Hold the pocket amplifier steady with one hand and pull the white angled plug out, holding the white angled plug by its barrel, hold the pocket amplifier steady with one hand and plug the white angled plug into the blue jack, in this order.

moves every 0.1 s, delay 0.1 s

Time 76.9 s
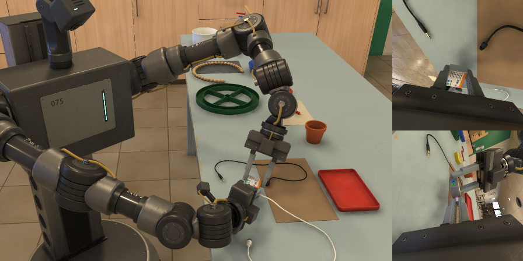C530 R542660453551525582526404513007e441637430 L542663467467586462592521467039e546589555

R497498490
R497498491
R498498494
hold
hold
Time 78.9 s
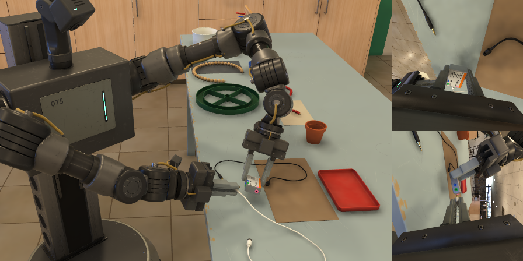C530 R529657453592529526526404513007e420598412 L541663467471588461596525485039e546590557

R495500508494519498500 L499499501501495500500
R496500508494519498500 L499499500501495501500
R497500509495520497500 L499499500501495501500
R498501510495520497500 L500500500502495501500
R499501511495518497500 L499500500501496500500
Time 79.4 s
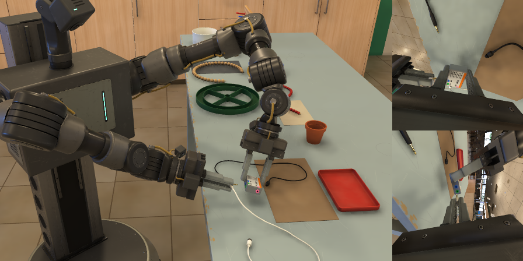C530 R527657457596526493527405513007e427593421 L541663468474588461596526493039e546589557

R500500509496515498500 L499499500501497500500
R503500505497511498500 L499499500500498500500
R505501502 L499499500501498501500
R505502501499503500500
R502501501 L500500500500500500500
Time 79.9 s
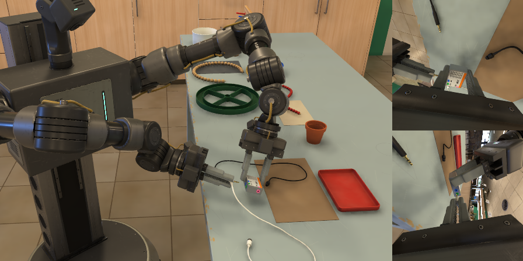C530 R528658460594522474526404514007e436601428 L541663468475589461596527499039e546589557

R500500500500501500500
hold
hold
hold
R502501500500499499500
R505502501
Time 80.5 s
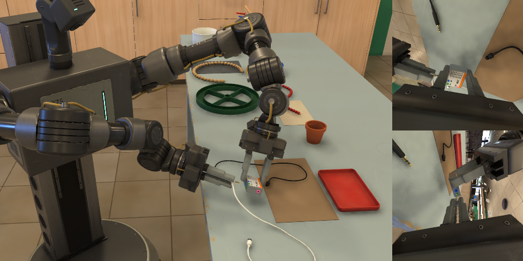C530 R528658460594522473526405514007e437603429 L541663468475589461596526498039e546589557

R506502501500499499500
R506502500
R505501500
R504501500
R503500500
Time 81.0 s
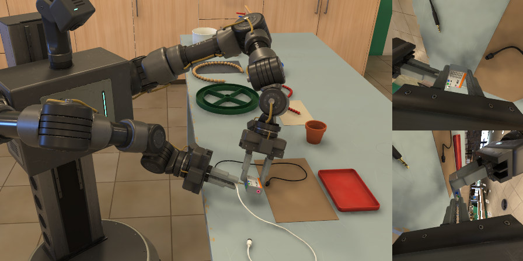C530 R531659461594521474525404514007e438601431 L541663468475589461596526498039e546589557

R503501500
R504501500
R504501500
R503501500
hold
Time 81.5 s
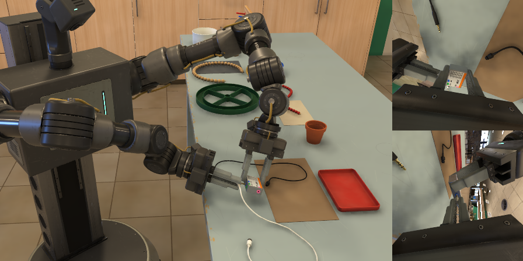C530 R533659461594521474525404514007e439601432 L541663468475589461596526499039e546589557

hold
hold
R503500500 L497498499
R505501500 L496498499
R506501500 L495498500
R505502501 L495498500
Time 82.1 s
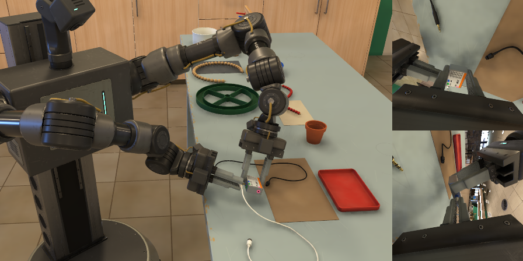C530 R534659460594521474525404514007e439601433 L541663468476589461597526499039e546589557

R505501500
R505501500
L495498499
hold
hold
R501500500 L497498499
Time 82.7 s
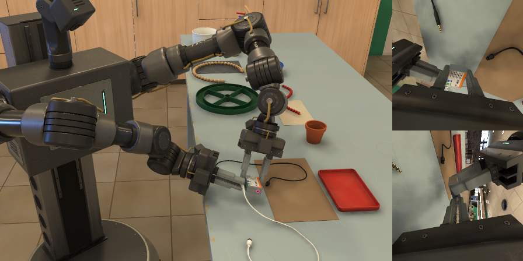C530 R535660461594521474525404514007e439602433 L541663468476589461597526500039e546589557

R500500500 L498499499
R499500500
R498500500 L500499500
L500499500
R498499500
L501500500
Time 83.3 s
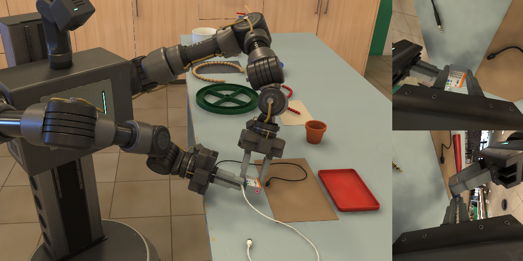C530 R534659460594521474525404514007e439602433 L540663468475589461596526498039e546589557

R498500501
hold
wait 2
R500500500
hold
hold
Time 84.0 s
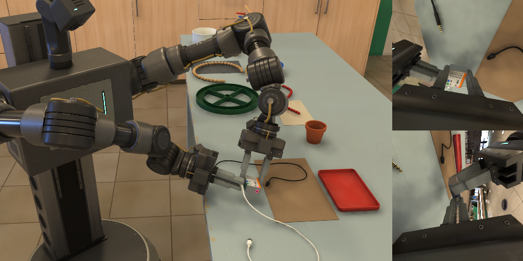C530 R535660460594521474525404514007e439602433 L540663468475589461596526498039e546589557

hold
R500500500
hold
hold
hold
hold
R499499500500500500513
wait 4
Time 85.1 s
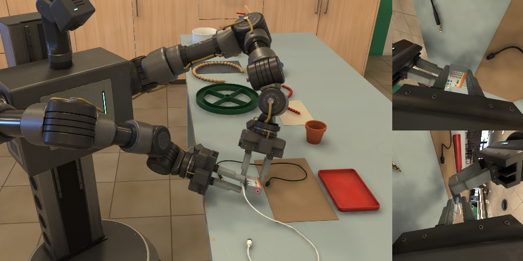C530 R535660460594521474525404514020e439601433 L541663468475589461596526498039e546589557

R500500500
R495499501
R486497503
R475492504
R469487504
R469483503
R476484502
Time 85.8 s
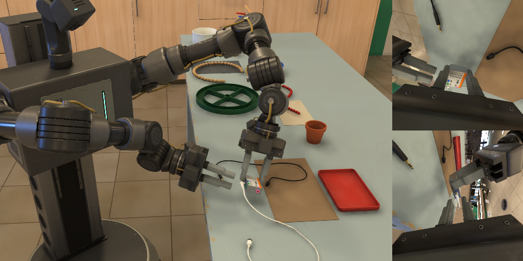C530 R526657462594521474525404514020e437602428 L541663468475589461596526498039e546589557

R485488501
R494494500
hold
hold
hold
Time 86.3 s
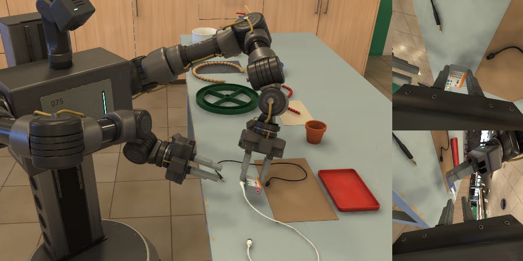C530 R520652462594521474525404514020e435606424 L541663468475589461596526498039e546589557

L501503499502499496500
L503507498504498492500
L505511497507498487500
L506513496509498485500
L506513496509498485500
L505512497507498487500
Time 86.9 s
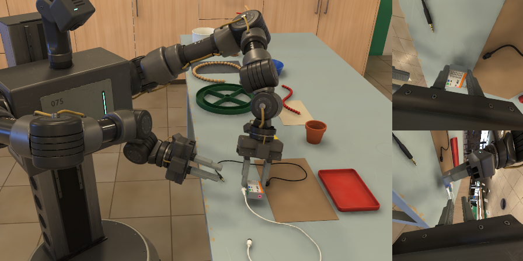C530 R520652462594521474525404514020e435606424 L542667467489594468599512502039e543585550

L503511499504498492500e497501485
L501510500
L500507500
L500502500500500500500
hold
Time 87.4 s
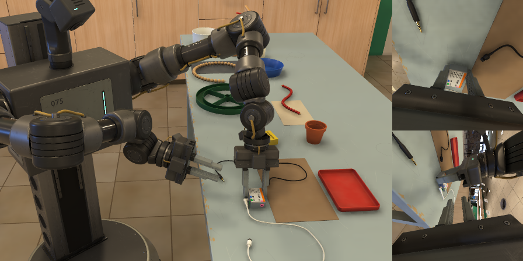C530 R520652462594521474525404514020e435606424 L544672466501597474600500505039e542585543

hold
L500500500
L500500500500500500515
hold
hold
hold
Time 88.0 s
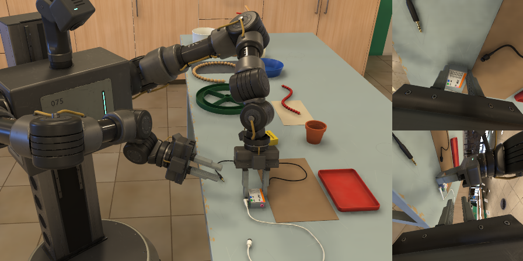C530 R520652462594521474525404514020e435606424 L544672466501597474600500505042e542585543

L500499501
L500492502
L499482505
L499469508
L499461511
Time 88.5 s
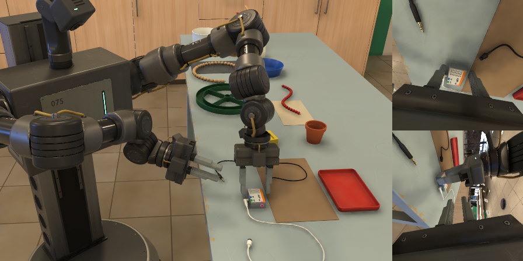C530 R520652462594521474525404514020e435606424 L544669467501597474600500505054e541583544

L499456512
L499457511
L499466509
L500476506
L500488503
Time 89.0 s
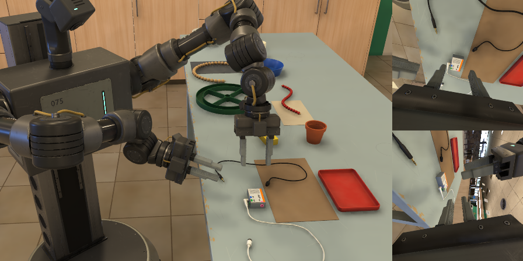C530 R520652462594521474525404514020e435606424 L543650472502597474600500505054e536573552

L500495501
hold
hold
hold
hold
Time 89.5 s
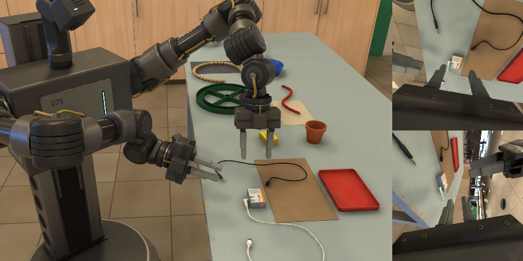C530 R520652462594521474525404514020e435606424 L543647473501597474600500505054e535571553

hold
hold
hold
hold
hold
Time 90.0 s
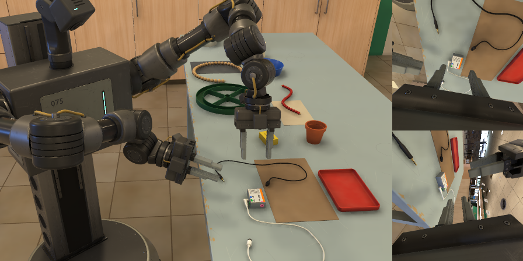C530 R520652462594521474525404514020e435606424 L543647473501597474600500505054e535571553

done
